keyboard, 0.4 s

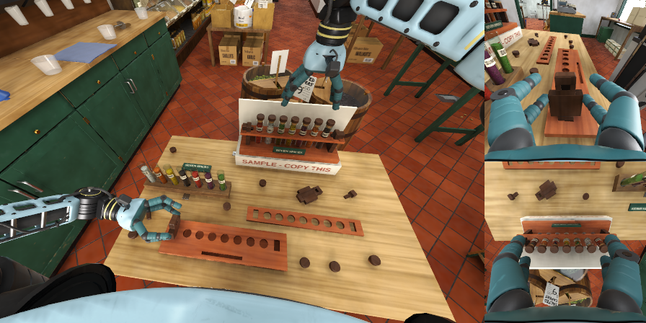R 180 262 411, 0 100 0, -99 0 12, 112, tips 19 -66 131, 19 66 131, -19 66 131, -19 -66 131. L -204 496 162, 95 28 -14, -13 -8 -99, 69, tips 19 43 131, 19 -43 131, -19 -33 132, -19 35 132. Base. Head 7 52. Camera 588, 0 79 61, 100 0 0

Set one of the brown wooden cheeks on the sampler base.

L> a8 f8 s4 i3
